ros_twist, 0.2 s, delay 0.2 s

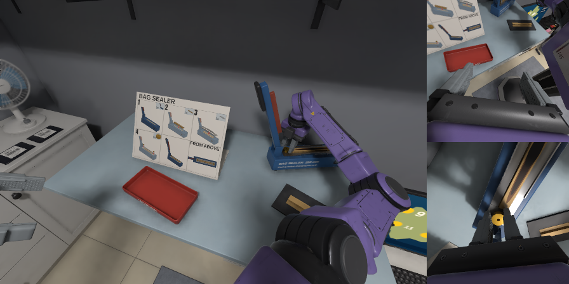R 288 -680 937, 0 0 -100, -100 9 0, 24. L 449 47 1167, -22 -75 -62, -97 26 3, 94. Base. Camera 110 -60 1452, 54 -53 -65, -71 -71 0

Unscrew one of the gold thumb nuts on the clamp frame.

right_twist: {linear: {x: -0.014, y: -0.002, z: -0.001}, angular: {x: 0.01, y: -0.01, z: -1.87}}
right_gripper: {position: 0.039}
left_twist: {linear: {x: 0.000, y: 0.000, z: 0.000}, angular: {x: 0.00, y: 0.00, z: 0.00}}
left_gripper: {position: 0.094}
cmd_vel: {linear: {x: 0.000, y: 0.000}, angular: {z: 0.00}}
